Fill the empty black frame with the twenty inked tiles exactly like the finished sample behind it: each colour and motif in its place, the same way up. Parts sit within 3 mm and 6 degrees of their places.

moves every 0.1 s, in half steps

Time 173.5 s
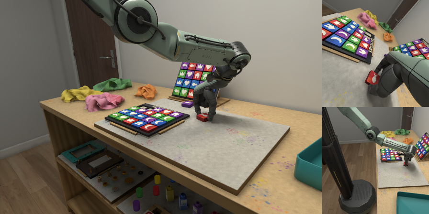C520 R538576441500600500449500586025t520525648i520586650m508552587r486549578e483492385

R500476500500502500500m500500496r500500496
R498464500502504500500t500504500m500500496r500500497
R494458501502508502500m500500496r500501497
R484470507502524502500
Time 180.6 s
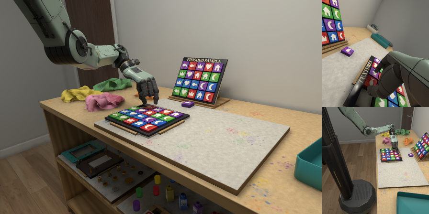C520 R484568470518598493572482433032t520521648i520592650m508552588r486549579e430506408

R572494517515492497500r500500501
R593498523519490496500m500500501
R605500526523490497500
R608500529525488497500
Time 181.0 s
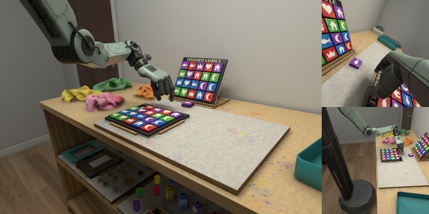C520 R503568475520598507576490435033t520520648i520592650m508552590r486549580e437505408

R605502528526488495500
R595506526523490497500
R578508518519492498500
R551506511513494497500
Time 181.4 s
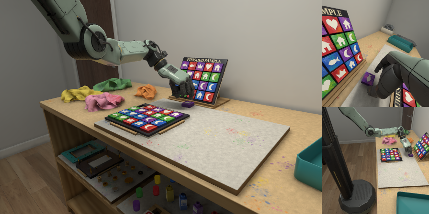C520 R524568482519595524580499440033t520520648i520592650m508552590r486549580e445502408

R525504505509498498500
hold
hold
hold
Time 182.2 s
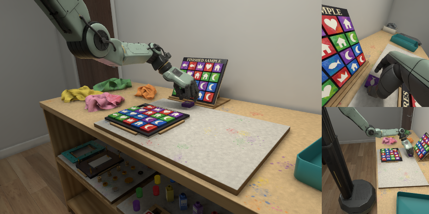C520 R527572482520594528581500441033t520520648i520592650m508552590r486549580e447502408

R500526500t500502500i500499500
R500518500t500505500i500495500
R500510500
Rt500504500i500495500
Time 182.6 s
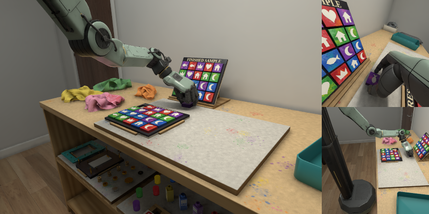C520 R527577483520594528581500441027t520524648i520588650m508552590r486549580e448501410

R498500500t500503500i500496500
Rt499500500i500499500
R500498500t500504499i500496499m500500497r500500498
R500488498m500499496r500500496
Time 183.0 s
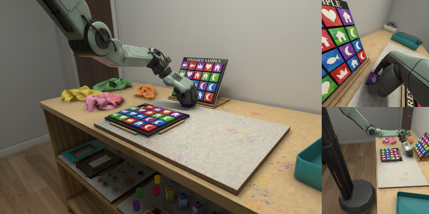C520 R527576483520594528581500441025t519525648i520586650m508552589r486549579e448501409

R500476498t500505499i500495499
R496464499m500500496r500500496
R486458499498500500500m500500496r500500497
R458468497495502497500t501504500r500501497
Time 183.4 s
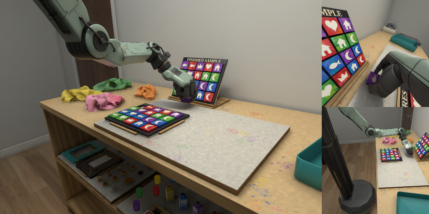C520 R526569482520594527581500441024t519525648i520586650m508552583r486549574e446503407

R426484495493504494500m500501497r500501498
R395494495489508494500
R375500493488510491500
R369502493488508491500
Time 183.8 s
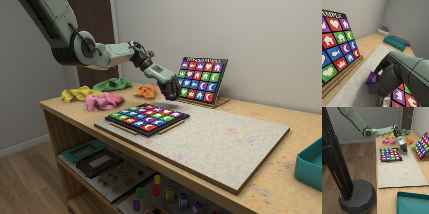C520 R505567480527594520577491437025t520525649i520586650m508553581r486550572e435507404

R369504491487508493500
R379504491487508493500
R395506493487508495500
R425506497490506498500
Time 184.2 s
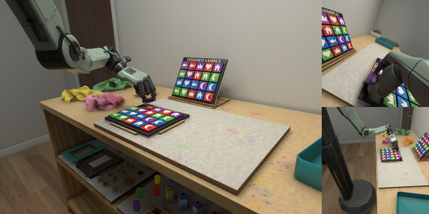C520 R479567478533594510573481434025t520525649i520586650m508553581r486550572e424508405

R457504499
R482502500
R494502499498500500500
hold
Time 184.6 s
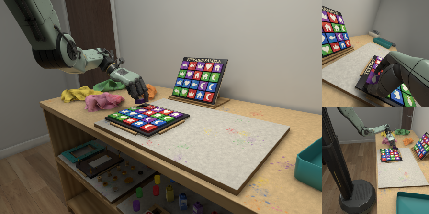C520 R473568477534594507572479434025t520525649i520586650m508553581r486550572e422508406

R500500500500500502500
hold
hold
R502510500500500502500
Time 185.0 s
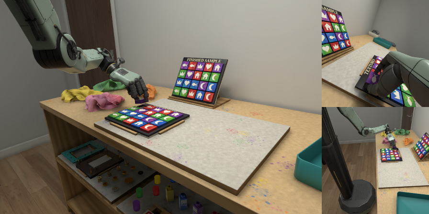C520 R473568477533594507572479434025t520525649i520586650m508553580r486550572e422508406

R504520503497500505500
R504518503
R502512502t499504500r500501499
R500506502
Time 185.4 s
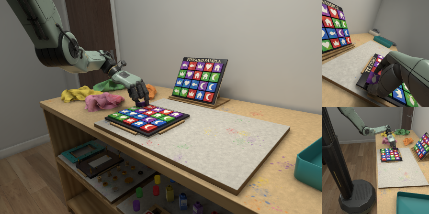C520 R474572478531595505572480434025t520525649i520586650m508553581r486550572e423506408

R500502502
R500504502t500506499i501495500
R500508500
hold
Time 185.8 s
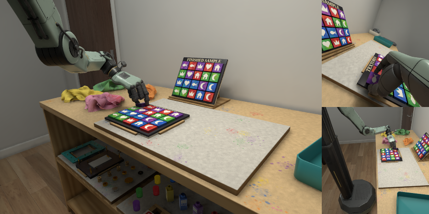C520 R473573478531595506572480434025t519526649i520586650m508553580r486551571e423506409

hold
hold
Rt500503499i500495499
Rt500501500i500498500
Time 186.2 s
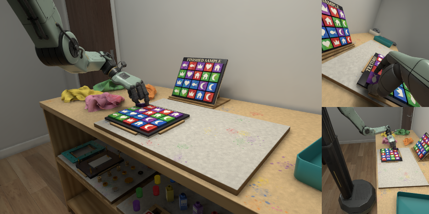C520 R473573478531595506572480434025t519526649i519586650m508553580r486551571e423506409

Rt500499500i500501500
hold
Rt500499500i500501500
Rt500498500i500501500
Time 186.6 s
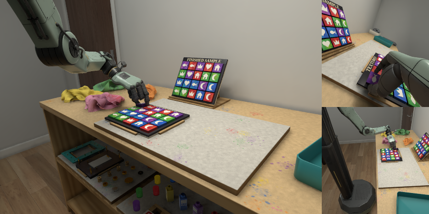C520 R473573478531595506572480434026t519525649i519588650m508553580r486551571e423506409

Rt500496500i500503500
Rt500495500i500503500
Rt500494500
hold
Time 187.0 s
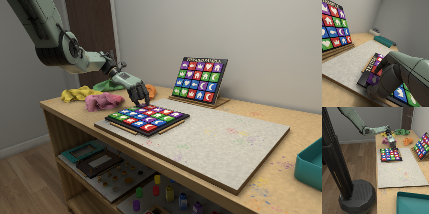C520 R473573478531595506572480434032t519520648i519591650m508553580r486551571e423506409

R500498500t499496501i500501500
R500488500i500502500m500500504r500499504
R500476500t500501500i500501500m500499506r500499506
R498464500500496500500m500500507r500499506
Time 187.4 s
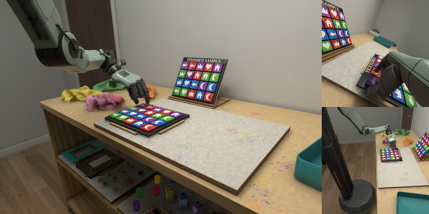C520 R473569478531595506573480434035t519519649i519592650m508552585r486549576e423507408

R493458503500490502500t500501500i500501500r500499504
R481468510498472510500t500496500i500505500m500500503
R468484518494454517500t500492500i500508500r500499502
R456490524490438520500
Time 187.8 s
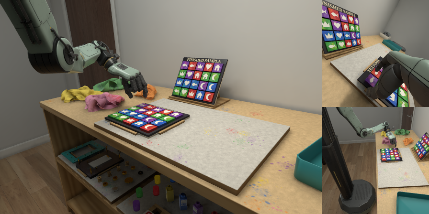C520 R467564481520598509589486456042t519514649i519599650m508552589r486548579e421510401

R449490528487428522500
R451468531486430520500
R453442529485434515500
R463436523487448512500
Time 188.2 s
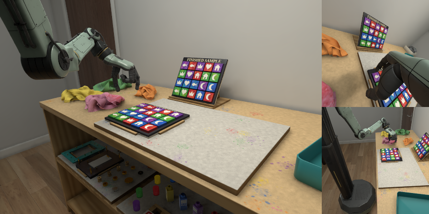C520 R456555487503600503600497507045t519512649i519600650m508552589r486548580e420513394

R477446514490468508500
R490466508495484505500
R497488504
R500498500
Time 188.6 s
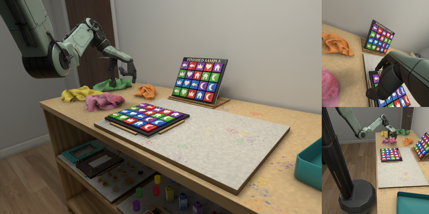C520 R454549488500600500598500518045t519512649i519600650m508552589r486548580e420513395

R500500500500500500500
hold
hold
hold
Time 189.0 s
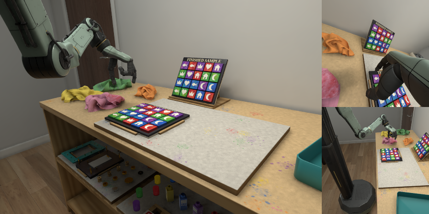C520 R454549488500600500598500518045t519512649i519600650m508552589r486548580e420513395

hold
hold
hold
hold
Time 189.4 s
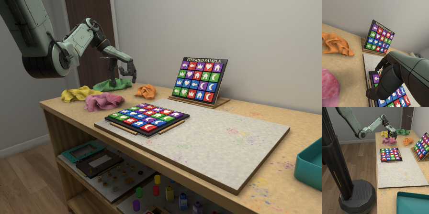C520 R454549488500600500598500518045t519512649i519600650m508552589r486548580e420513395

done
